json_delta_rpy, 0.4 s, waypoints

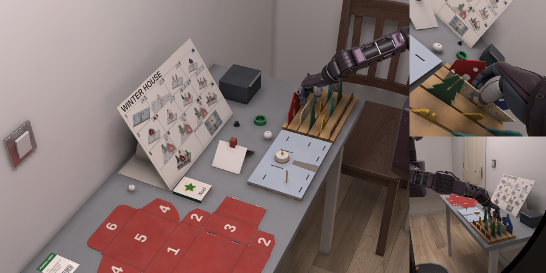R 549 -178 74, 7 2 -100, 95 30 7, 14, tips 13 26 105, 20 52 105, 5 53 105, -8 34 55, -18 33 50. Base. Camera -381 1155 1242, 57 -53 -63, -71 -71 -5

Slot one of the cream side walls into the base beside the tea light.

{"arm": {"position": {"x": -0.1, "y": -0.5, "z": -5.9}, "rotation": {"roll": 0.0, "pitch": -0.1, "yaw": 0.0}, "grip": 0.15, "thumb": {"thumb_x": 0.0, "thumb_y": 3.0, "thumb_z": 0.0}, "index": {"index_x": 0.0, "index_y": -1.4, "index_z": 0.5}, "middle": {"middle_x": 0.0, "middle_y": -2.5, "middle_z": 0.0}, "ring": {"ring_x": 0.0, "ring_y": 0.0, "ring_z": 0.1}, "little": {"little_x": 0.1, "little_y": 0.0, "little_z": 0.1}}}
